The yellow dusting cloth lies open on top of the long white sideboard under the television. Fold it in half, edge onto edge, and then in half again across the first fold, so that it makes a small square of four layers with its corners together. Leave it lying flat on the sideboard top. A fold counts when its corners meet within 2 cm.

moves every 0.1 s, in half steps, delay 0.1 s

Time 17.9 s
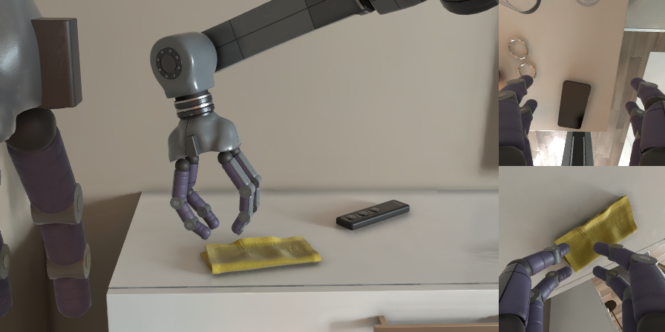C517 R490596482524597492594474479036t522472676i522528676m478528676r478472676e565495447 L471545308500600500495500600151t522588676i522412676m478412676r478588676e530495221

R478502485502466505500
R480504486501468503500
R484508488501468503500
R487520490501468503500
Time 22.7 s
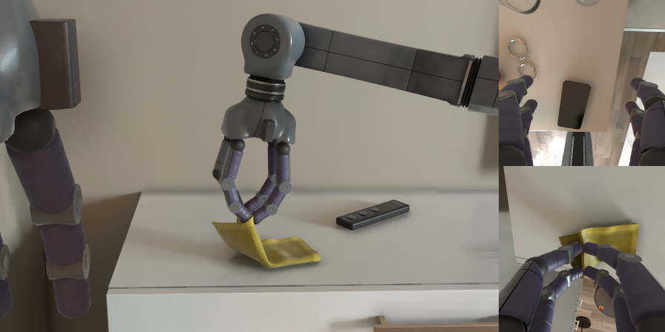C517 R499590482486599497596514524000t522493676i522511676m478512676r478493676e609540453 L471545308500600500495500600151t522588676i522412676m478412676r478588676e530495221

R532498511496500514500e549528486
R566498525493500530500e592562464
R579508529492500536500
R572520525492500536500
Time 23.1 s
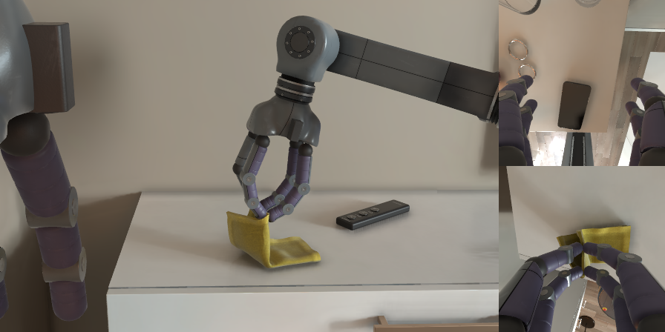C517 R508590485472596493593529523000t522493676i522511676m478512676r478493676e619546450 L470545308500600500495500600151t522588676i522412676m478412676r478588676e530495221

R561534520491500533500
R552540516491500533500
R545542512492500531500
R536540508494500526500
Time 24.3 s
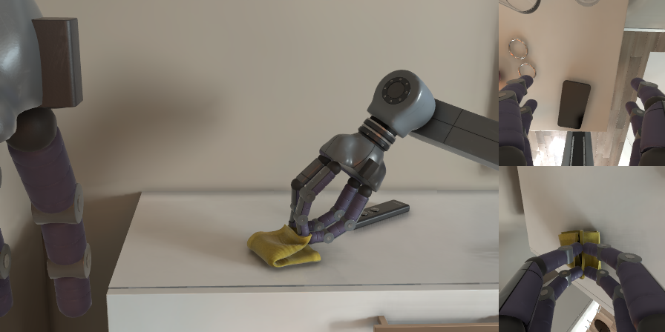C517 R524601490440579486577561519000t522493676i522510676m478511676r478493676e639569428 L471545308500600500495500600151t522588676i522412676m478412676r478588676e530495221

R508498502t500488498i500506497m500505497r500492497
R513496502t500472500i500528500m500527500r500469500
R520488505499502497500t500470501i500533502m500532502r500465501
R522480504500504491500t500477501i500526502
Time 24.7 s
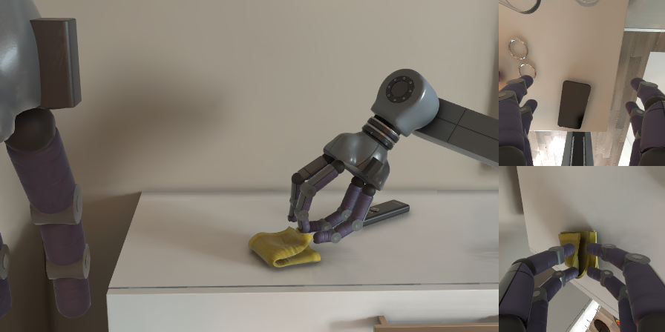C517 R526600491441579486577561519032t522473675i522524675m478525675r478476675e640569427 L471545308500600500495500600151t522588676i522412676m478412676r478588676e530495221

R514472502502508481500t500491500i500510500m500510500r500489500
R503468499502512472500t500498500i500502500m500502500r500498500
R491470496502514468500m500499500r500501500
R480474495503514466500
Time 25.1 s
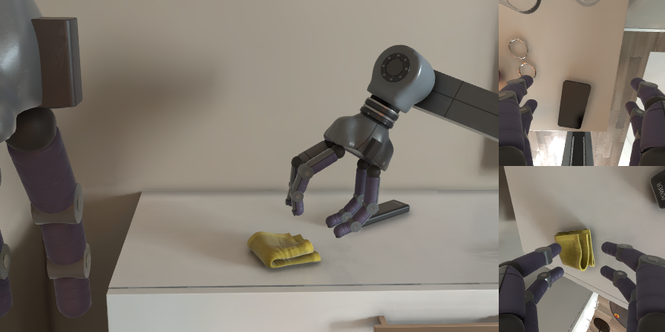C517 R529595491453588491587548513063t522459676i522541676m478541676r478459676e641563432 L471545308500600500495500600151t522588676i522412676m478412676r478588676e530494221

R470486493503512466500
R461496488502512468500
R457504488502514468500
R455512487504514469500
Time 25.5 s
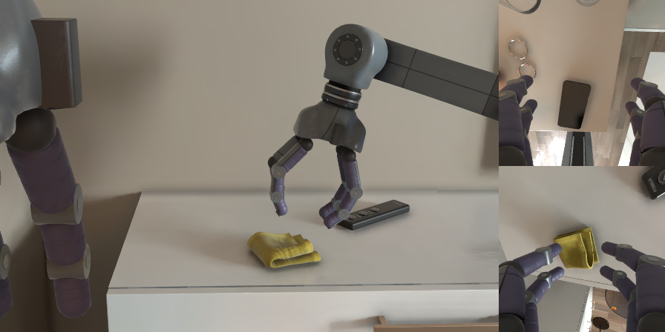C517 R522593489476597496597524504062t522459676i522541676m478541676r478459676e632551443 L471545308500600500495500600151t522588676i522412676m478412676r478588676e530495221

R463524489505512471500
R473536492503510475500
R486544496501508483500
R496544498502504492500
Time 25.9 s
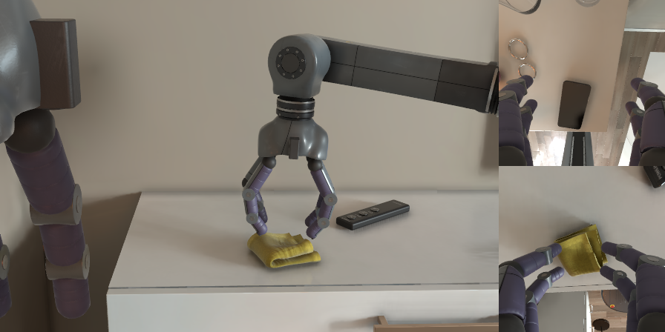C517 R516599487498600500600502496062t522459676i522541676m478540676r478459676e618540452 L470545308500600500495500600151t522588676i522412676m478412676r478588676e530494221

R502538501
R500530500500500500500
R501518498
R500504500
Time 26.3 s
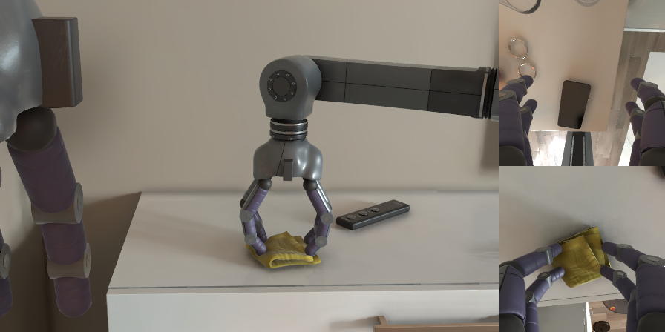C517 R516607487500600500600500495062t522460676i522541676m478541676r478460676e616539453 L471545308500600500495500600151t522588676i522412676m478412676r478588676e530494221

R502490501
R502470501
R500442500
R499420497
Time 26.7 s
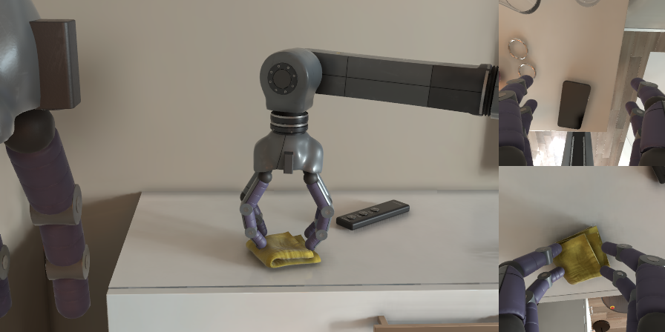C517 R516602488500600500600500494062t522459676i522541676m478540676r478459676e616539453 L470545308500600500495500600151t522588676i522412676m478412676r478588676e530495221

R499412497
R500416500
R500436500
R500460500
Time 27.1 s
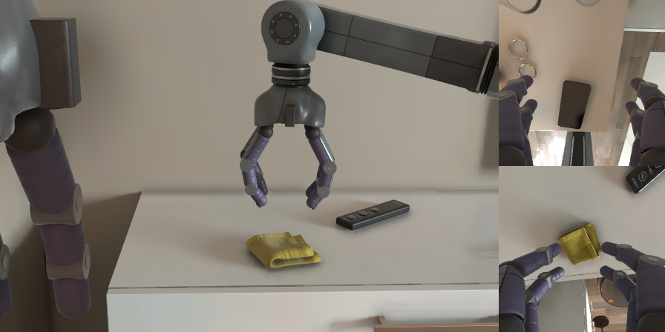C517 R516584488500600500600500495062t522459676i522541676m478540676r478459676e615536454 L471545308500600500495500600151t522588676i522412676m478412676r478588676e530495221

R500480500
hold
hold
hold
R495504502501496498500
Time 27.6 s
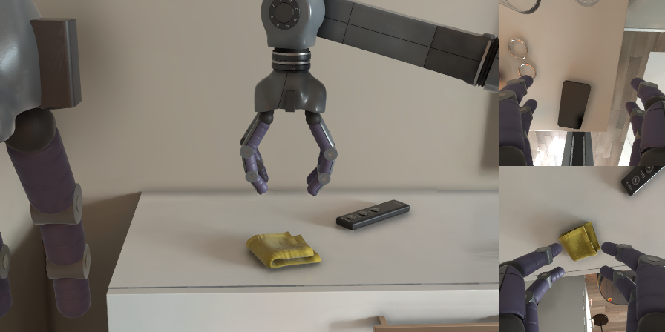C517 R516580488500600500600500495062t522459676i522541676m478540676r478459676e614535454 L471545308500600500495500600151t522588676i522412676m478412676r478588676e530495221

R488510506501490494500
R482518509501484489500
R478526514502478486500
R474530517503474484500
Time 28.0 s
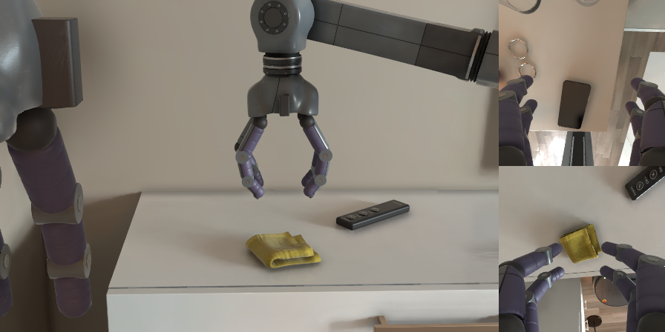C517 R514582489505600501600495502062t522459676i522541676m478540676r478459676e610531456 L471545308500600500495500600151t522588676i522412676m478412676r478588676e530494221

R472530518504474482500
R473530516504474482500
R473530516504472482500
R474530517505474485500
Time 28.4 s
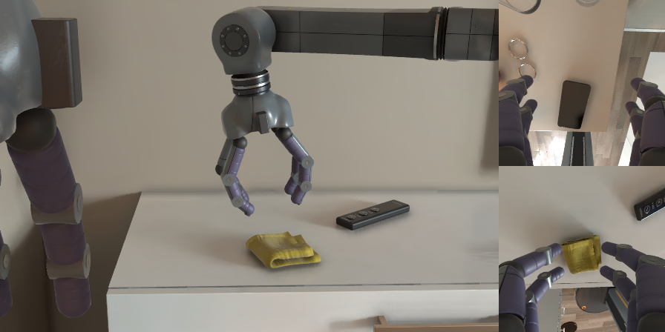C517 R508589493519598505596481521062t522459676i522541676m478540676r478459676e597517457 L471545308500600500495500600151t522588676i522412676m478412676r478588676e530494221

R478528514504476486500
R485532508502484492500
R490536506502492496500
R497538505e475490492
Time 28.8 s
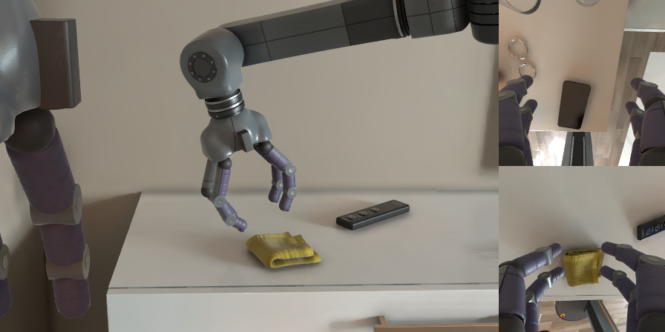C517 R504596496528595512588469537062t522459676i522541676m478540676r478459676e582506455 L470545308500600500495500600151t522588676i522412676m478412676r478588676e530494221

R501536503e485492495
R507524503e500498500
R514512504499500502500
R515500505
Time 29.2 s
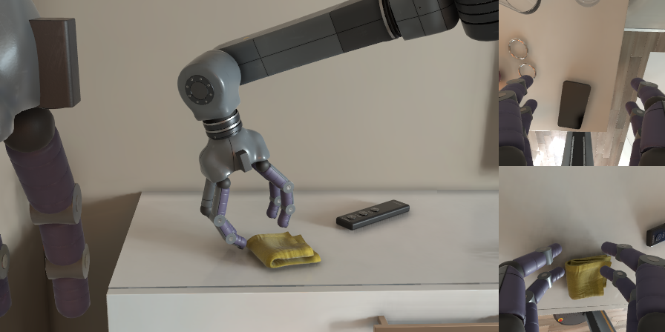C517 R504604497529595513587468538062t522459676i522541676m478540676r478459676e578504453 L470545308500600500495500600151t522588676i522412676m478412676r478588676e530495221

R517494506
R517492506
R514492507
hold
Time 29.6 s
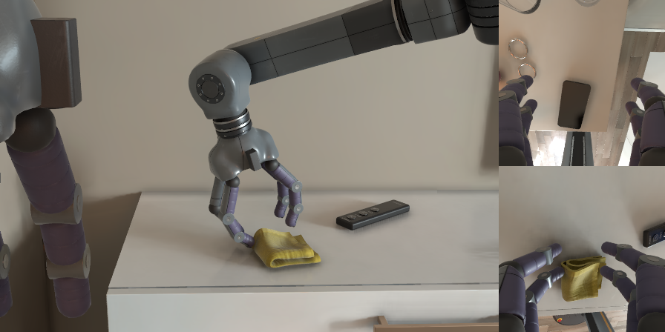C517 R507603498528595512587469538062t522459676i522541676m478540676r478459676e583506455 L471545308500600500495500600151t522588676i522412676m478412676r478588676e530495221

hold
R501500498
hold
R502496501
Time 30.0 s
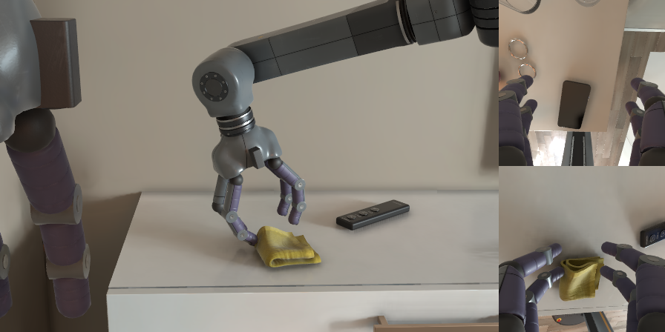C517 R508603499528595512587469538062t522459676i522541676m478540676r478459676e584507455 L471545308500600500495500600151t522588676i522412676m478412676r478588676e530495221

R502488501
R504480500
R510476502
R516480503
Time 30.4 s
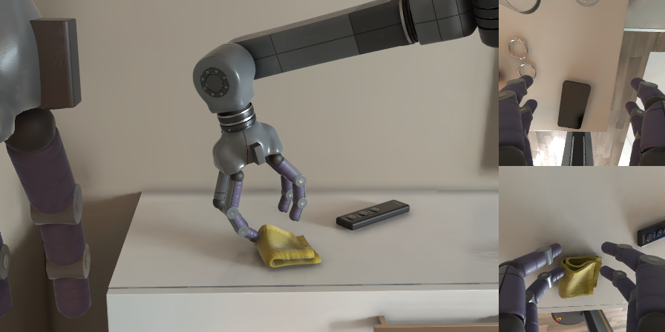C517 R509600499528595512587469538062t522459676i522541676m478540676r478459676e586507456 L471545308500600500495500600151t522588676i522412676m478412676r478588676e530495221

R520488505
R522496506
R517506506
R514514504
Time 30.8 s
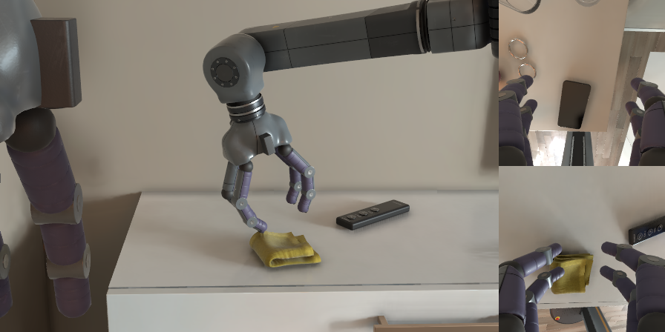C517 R513597500528595512587470538062t522459676i522541676m478540676r478459676e592514457 L471545308500600500495500600151t522588676i522412676m478412676r478588676e530495221

R512514503
R512514503
R512514503
R511512505
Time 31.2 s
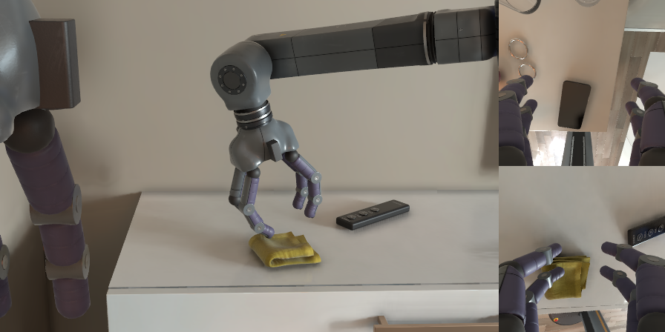C517 R515601501528595512587469538062t522459676i522541676m478540676r478459676e595517457 L470545308500600500495500600151t522588676i522412676m478412676r478588676e530495221

hold
hold
hold
R501488498498500504500t500508500i500492500m500492500r500508500
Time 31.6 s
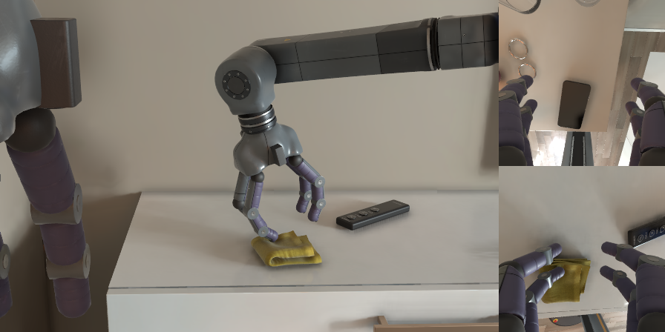C517 R517602502528595512587469538062t522459676i522541676m478540676r478459676e596519457 L471545308500600500495500600151t522588676i522412676m478412676r478588676e530495221

R501480498496502509500t500512500i500488500m500488500r500512500
R504484495493504519500t500512500i500488500m500488500r500512500
R508492493491506524500t500512500i500488500m500488500r500512500
R510500494489508528500t500511500i500489500m500489500r500511500
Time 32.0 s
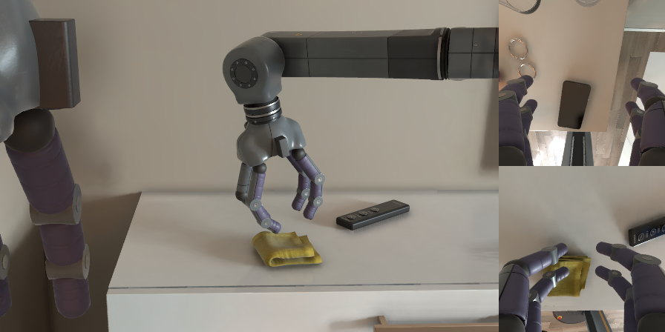C517 R517599501520597509590478538041t522470676i522531676m478530676r478469676e602527457 L470545308500600500495500600151t522588676i522412676m478412676r478588676e530495221

R508506493488508530500t500506498i500490497m500490497r500510497
R505512494491506524500t500502500i500498500m500498500r500502500
R503512495494504517500t500505499i500493498m500493498r500507498
R502514496t500514495i500482493m500482493r500518493
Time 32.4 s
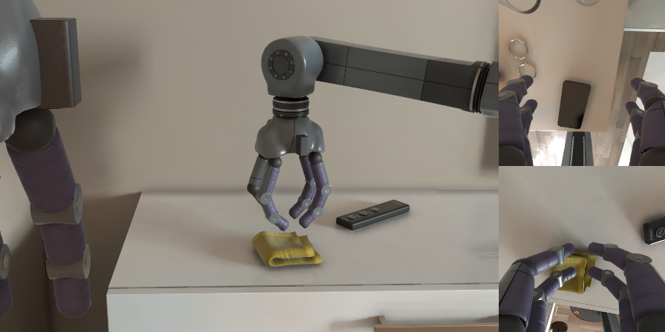C517 R518600500500600500594500533020t522480675i522519674m478519674r478481674e613541453 L471545308500600500495500600151t522588676i522412676m478412676r478588676e530495221

R501518498t500501500i500498500m500498500r500501500
R498518499500500500500t500505499i500492498m500491498r500508498
R500518500t500492504i500510505m500510505r500490505
Rm500508503
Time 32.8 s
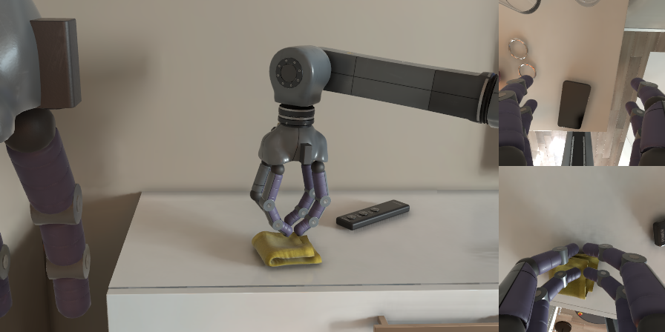C517 R517604499496600499595504532006t522486674i522511673m478511673r478488673e614543452 L471545308500600500495500600151t522588676i522412676m478412676r478588676e530495221

R501502498t500494502
Rr500495501
R500500500r500496501
hold
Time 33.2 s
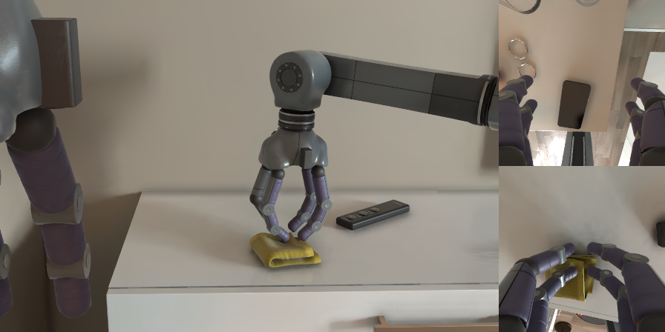C517 R518605499496600499595504532018t522481676i522518676m478518676r478482676e615544451 L471545308500600500495500600151t522588676i522412676m478412676r478588676e530495221

hold
R502498501498500510500
R504494502494500517500
R503496499493500519500
R499496497495500515500r500501500
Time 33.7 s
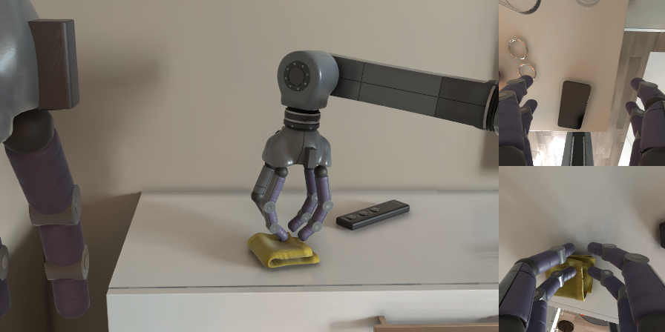C517 R518605499490599497594511532019t522481676i522519676m478519676r478480676e617546450 L470545308500600500495500600151t522588676i522412676m478412676r478588676e530495221

R495498497497500505500
R490500498503500495500
R490504498506500483500
R493506497507500477500
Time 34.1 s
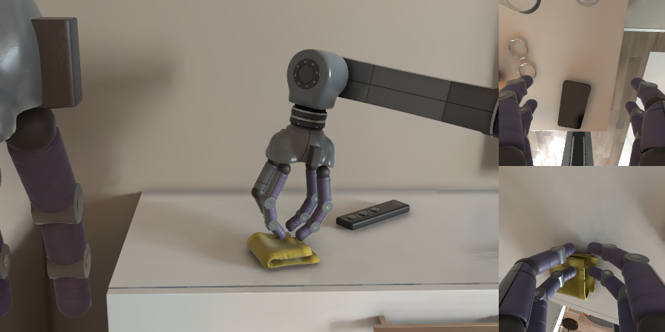C517 R516605499485599495593516532019t522481676i522519676m478519676r478481676e618548449 L471545308500600500495500600151t522588676i522412676m478412676r478588676e530495221

R496504498505500485500
hold
hold
hold
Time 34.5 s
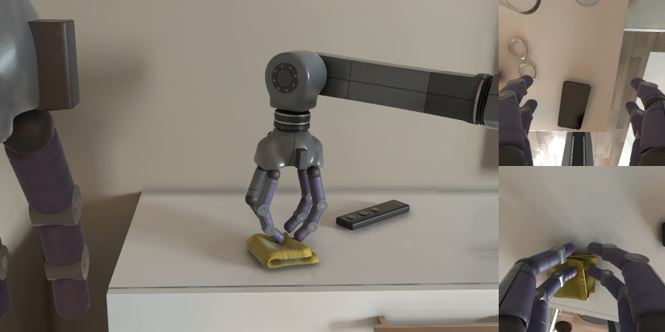C517 R516606498496600499594504532019t522481676i522519676m478519676r478481676e613543452 L470545308500600500495500600151t522588676i522412676m478412676r478588676e530495221

Rt500504500i500496500m500496500r500504500
Rt500505500i500495500r500505500
Rt500505500i500495500m500495500r500506500
Rt500502499i500497499m500497499r500504499
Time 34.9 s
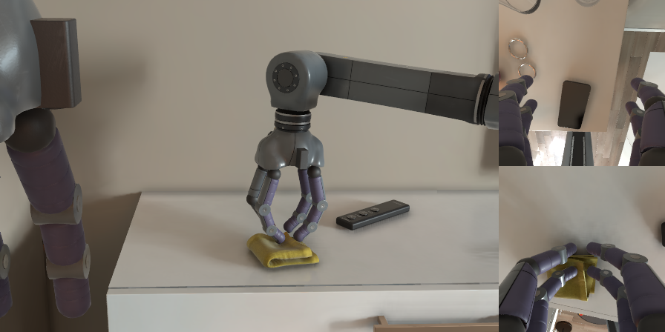C517 R516606498496600499594504532013t522484676i522516676m478517676r478483676e613543452 L471545308500600500495500600151t522588676i522412676m478412676r478588676e530495221

Rt500508497i500488495m500488496r500513495
Rt500502499i500497499m500497499r500504498
Rt500505498i500492497m500492497r500509497
Rt500497501i500505502m500503501r500498501
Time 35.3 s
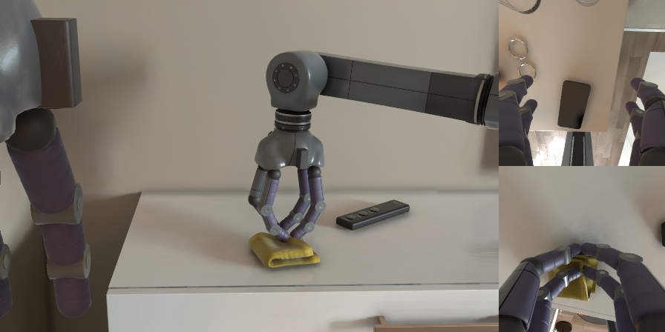C517 R516606498496600498594504532000t522490674i522508673m478511674r478489675e613543452 L471545308500600500495500600151t522588676i522412676m478412676r478588676e530495221

Rt500501500i500499500m500497499r500504499
Rt500505498i500493497m500491496r500509496
Rt500507498i500490496m500489496r500511496
Rt500497502i500505502m500502502r500498501
Rt500496502m500503502r500497502
Rm500503502r500497501
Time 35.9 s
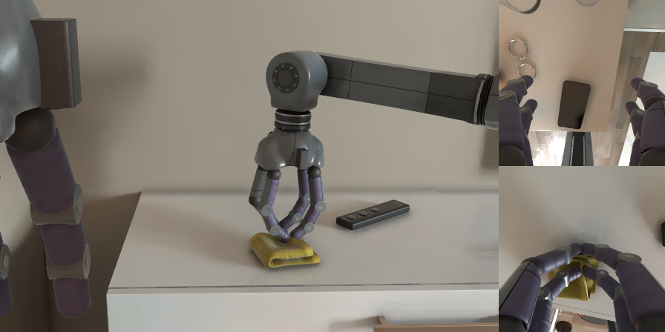C517 R516606498496600499594504533000t522491675i522507674m478511675r478490675e613543452 L471545308500600500495500600151t522588676i522412676m478412676r478588676e530495221

Rr500497501
Rm500501500
Rm500500499
R500500500499500502500t500504500i500497500m500495499r500503500
R503500499495500515500t500505500i500496500m500495500r500504500
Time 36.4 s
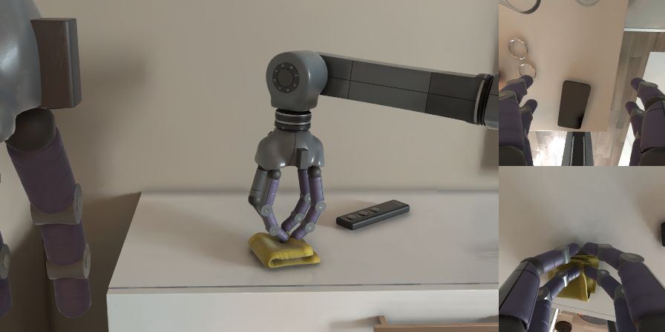C517 R516606499496600498594504533005t522488676i522512676m478513676r478488676e613543452 L471545308500600500495500600151t522588676i522412676m478412676r478588676e530495221

R504498500492500527500t500505500i500496500r500505500
R508498502492500527500t500505500i500496500m500495500r500506500
R505498503492500521500t500505500i500495500m500494500r500507499
R502500501497500512500t500506500i500494500m500493500r500508499
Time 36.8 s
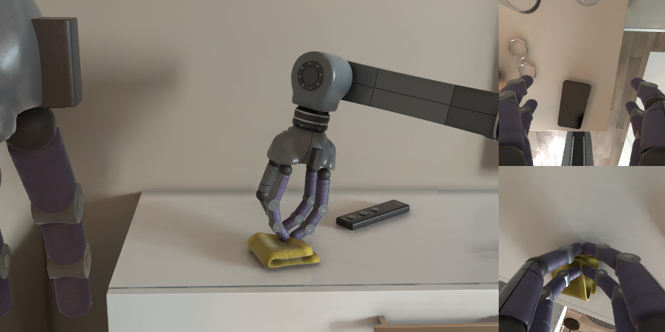C517 R517605498479597493592522532000t522493677i522509676m478510677r478489678e619550448 L471545308500600500495500600151t522588676i522412676m478412676r478588676e530495221

Rt500505499i500493499m500497499r500504498
Rt500506497i500493497m500492496r500509496
R500498500t500515493i500480490m500478490r500523489
R500488500t500524487i500467481m500465481r500536481e496504498
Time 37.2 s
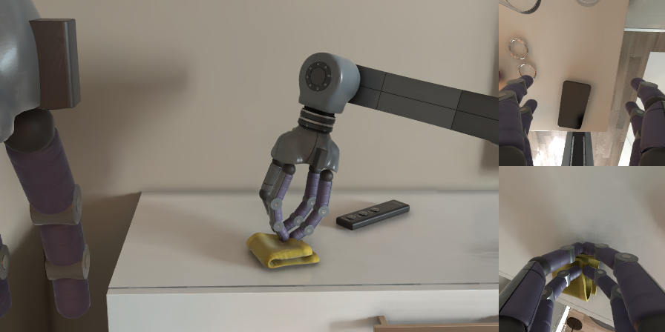C517 R516605499476597492591526532000t522494677i522509678m478509677r478490678e621552446 L471545308500600500495500600151t522588676i522412676m478412676r478588676e530495221

R496478498t500530481i500458472m500456472r500545471
R493472497
R491468496t500529482
R489472495
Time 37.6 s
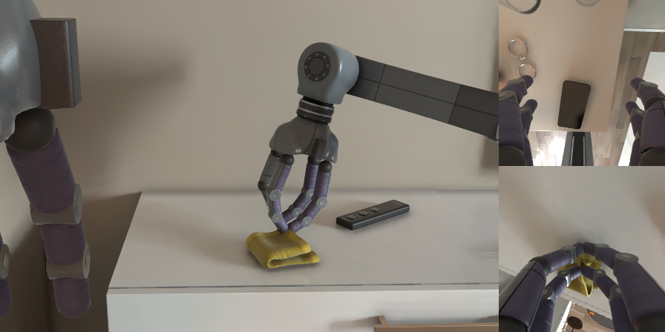C517 R515600498476597492591526532000t522496676i522509677m478508677r478490678e620552447 L471545308500600500495500600151t522588676i522412676m478412676r478588676e530495221

R487478494m500458472
R491488496
hold
hold
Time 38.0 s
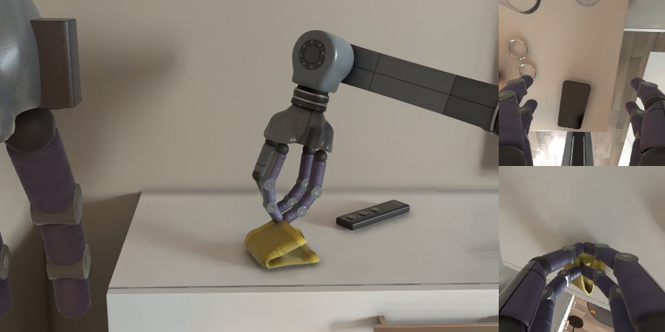C517 R513596497476597492591525532000t522496676i522509677m478507677r478490678e619550448 L471545308500600500495500600151t522588676i522412676m478412676r478588676e530495221

hold
hold
hold
hold
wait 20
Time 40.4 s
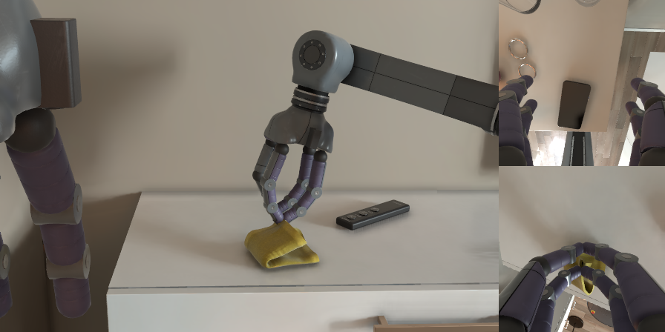C517 R513596497476597492591526532000t522496676i522509677m478506676r478491678e619550448 L471545308500600500495500600151t522588676i522412676m478412676r478588676e530495221

Rm500460473
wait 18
R510510502
R522520506
R523528507
R517528506
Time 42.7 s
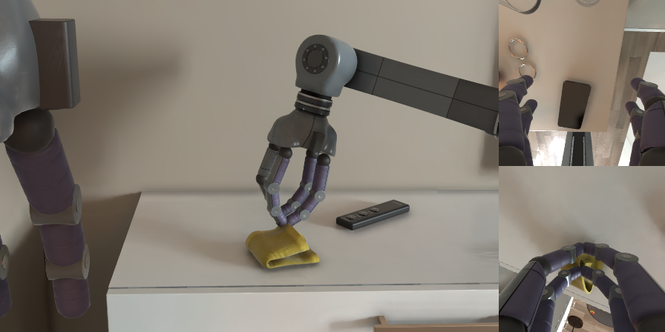C517 R515599498476597492591525532000t522496676i522509677m478505676r478491678e620551447 L470545308500600500495500600151t522588676i522412676m478412676r478588676e530495221

R510518502
R503506499
hold
hold
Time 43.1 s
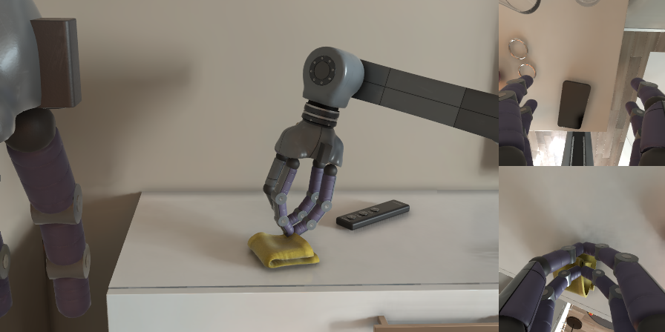C517 R518603499476597492591526532000t522496676i522509677m478505676r478491678e622552446 L471545308500600500495500600151t522588676i522412676m478412676r478588676e530495221

hold
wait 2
R500498500501500494500
R498498499503500488500t500522486i500465478m500467479r500536477
R495496497506500483500t500504495i500486491m500489492r500514490
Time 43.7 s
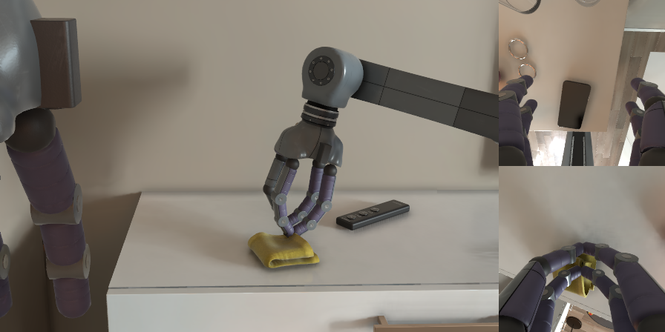C517 R518603499477597492592524532000t522496676i522509677m478505676r478491678e621552447 L471545308500600500495500600151t522588676i522412676m478412676r478588676e530495221

R493494497508500477500t500486499i500508498m500511499r500492497
R490490498508500473500t500483500i500515500m500517500r500486499
R490488498509500471500m500519501r500484500
R493488497509500476500m500511501r500490501
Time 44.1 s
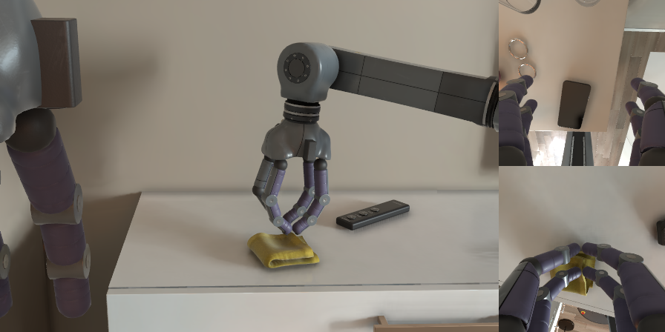C517 R517602498494600498594507533010t522485675i522513675m478513675r478486675e615544451 L471545308500600500495500600151t522588676i522412676m478412676r478588676e530495221

R495492497507500481500m500503500r500497500
R498496499t500499500
R500496500501500498500m500499500
hold
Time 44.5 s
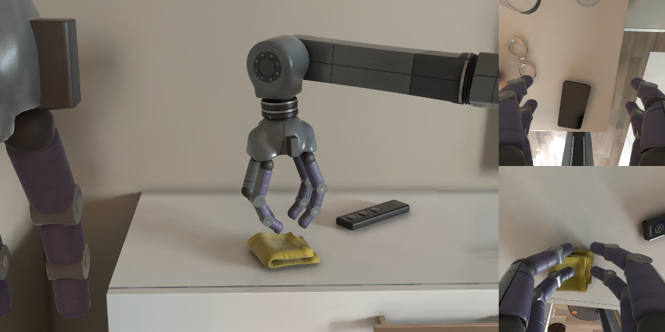C517 R516600498508600503594491533026t522478676i522522676m478523676r478477675e608536454 L470545308500600500495500600151t522588676i522412676m478412676r478588676e530495221

hold
R499504502499500502500t500504500i500497499m500497500r500503500
R501508503498500504500m500496500r500504500
R501510503499500506500t500502499i500495499m500497499r500503499
